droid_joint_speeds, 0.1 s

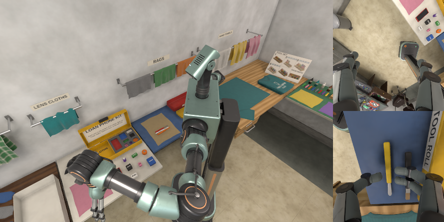R joints -60 54 64 107 -25 -14, -24 -629 805, 1 1 -100, 71 -70 0, 24, tips 0 -21 129, 12 20 131, -12 20 131. L joints 18 106 100 -71 105 -80, 372 519 1397, 0 0 -100, 0 -100 0, 126, tips 0 75 145, 12 -74 147, -12 -74 147. Torso joints 894. Base. Camera 88 717 2072, 15 -71 -69, -98 -18 -3

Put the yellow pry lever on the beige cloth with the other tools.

[-0.01, 0.00, -0.02, 0.05, 0.00, -0.06, 0.81, 0.000, 0.000, 0.000, 0.000, 0.000, 0.000, 0.000, 0.000, 0.000, 0.00, 0.00, 0.00, 0.00, 0.00, 0.00, 0.00, 0.000, 0.000, 0.000, 0.000, 0.000, 0.000, 0.000, 0.000, 0.000, 0.000, 0.000, 0.000, 0.00]
